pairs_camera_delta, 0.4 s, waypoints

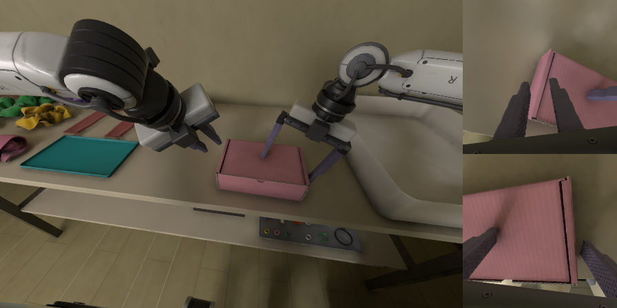R 155 30 440, -24 68 69, 86 47 -17, 128. L -54 -27 401, 26 22 94, 87 -48 -13, 30. Base. Head 9 43. Camera 390, 0 -73 -68

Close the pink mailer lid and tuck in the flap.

R: position x=+2 y=-8 z=-8 rotation rx=-1.1 ry=+0.8 rz=-0.9 grip=+1 | L: position x=-66 y=-58 z=+69 rotation rx=+6.4 ry=-5.4 rz=-27.3 | base forward=+0 left=+0 turn_left=+0.0 | head pan=-0.1 tilt=+0.0
